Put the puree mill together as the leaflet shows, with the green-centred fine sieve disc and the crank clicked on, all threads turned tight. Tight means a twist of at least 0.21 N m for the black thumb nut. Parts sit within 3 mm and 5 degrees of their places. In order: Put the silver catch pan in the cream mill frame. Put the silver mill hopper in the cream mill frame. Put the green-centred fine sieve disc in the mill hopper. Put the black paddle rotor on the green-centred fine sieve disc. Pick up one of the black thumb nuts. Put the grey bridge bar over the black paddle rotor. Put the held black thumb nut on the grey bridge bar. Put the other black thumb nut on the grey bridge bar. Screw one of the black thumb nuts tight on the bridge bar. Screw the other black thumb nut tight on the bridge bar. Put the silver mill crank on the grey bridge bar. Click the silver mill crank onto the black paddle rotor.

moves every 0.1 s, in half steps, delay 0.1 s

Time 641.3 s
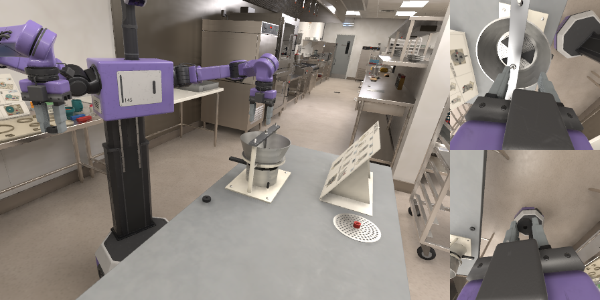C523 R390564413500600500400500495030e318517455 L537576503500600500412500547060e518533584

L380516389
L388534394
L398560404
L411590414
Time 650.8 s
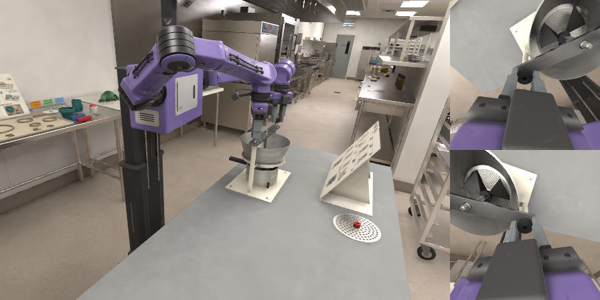C523 R533583477500600500497500400030e470509424 L563582532500600500408500460031e538540611

hold
hold
hold
R500500500
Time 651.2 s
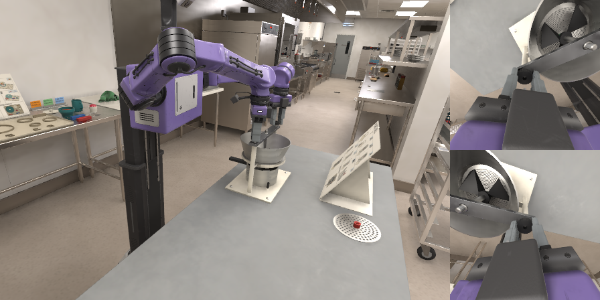C523 R533584477500600500497500400030e470509424 L562585532500600500408500460031e538541611

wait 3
R500502500500548500505 L500504500500546500505
R502504501500596500500 L500504500500594500500
R502504501500634500500 L500504500500630500500
R502504501500646500500 L502504501500644500500
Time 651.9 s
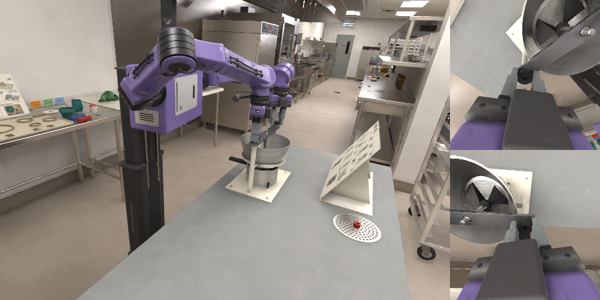C523 R533584477500600500467500406031e470509424 L562585532500600500401500488031e538540611

R502504501500650500500 L502504501500648500500
R502504501500652500500 L502504501500648500500
R502504501500652500500 L502504501500648500500
R502504501500654500500e499492504 L502504501500648500500
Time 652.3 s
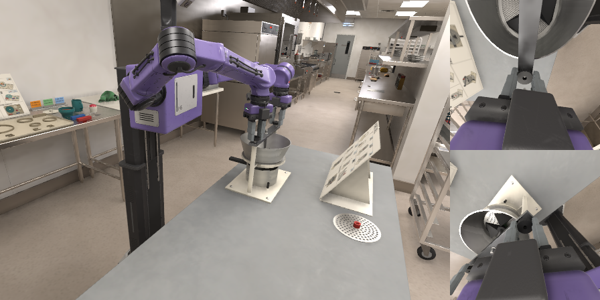C523 R533584477500600500407500462031e470509425 L562585532500600500424500565031e537536611

R503504499502652501500 L502504501500650500500
R501504498502652501500 L503504499500650500500e497488501
R501504498500652500500 L503504499500650500500
R501504498500654500500 L503504499500648500500
